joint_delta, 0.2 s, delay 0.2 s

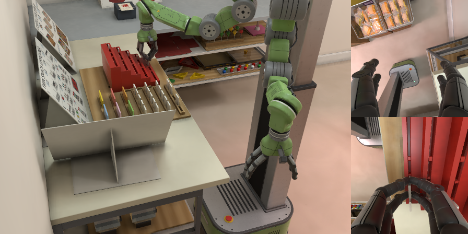R joints 33 -18 59 66 128 137 95, 405 -410 943, 0 0 -100, 100 1 0, 0, tips 19 -5 146, 18 6 146, -18 9 147, -18 -7 147. L joints 62 -31 71 69 125 141 -136, 244 506 971, 0 0 -100, 95 -32 0, 126, tips 18 74 147, 18 -74 147, -18 -74 147, -18 74 147. Torso joints 817. Base. Camera 840 1282 1872, -26 -76 -60, -95 32 2

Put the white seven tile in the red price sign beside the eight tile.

R499507473506519473520500t500510495i500486493m500482491r500518491 B500500500
